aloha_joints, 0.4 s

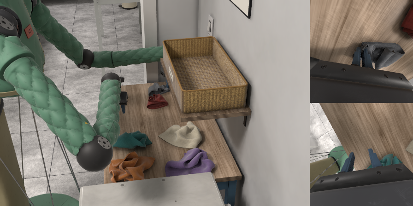R joints 46 40 -85 128 45 -70 11, 481 10 901, 9 37 -93, 97 -25 -1, 43. L joints 25 26 -18 81 35 -104 -58, 786 380 804, -11 -4 -99, -94 -33 12, 7. Torso joints 855. Base. Camera 495 -1550 1871, 9 85 -52, 99 -12 -3
[0.436, 0.461, -0.317, 1.415, 0.608, -1.811, -1.006, 0.06, 0.809, 0.703, -1.477, 2.239, 0.793, -1.217, 0.193, 0.39, 0.855, 0.000, 0.000, 0.000]

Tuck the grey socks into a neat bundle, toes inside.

[0.417, 0.475, -0.301, 1.499, 0.606, -1.843, -1.023, 0.06, 0.809, 0.703, -1.477, 2.240, 0.792, -1.217, 0.193, 0.39, 0.855, 0.000, 0.000, 0.000]
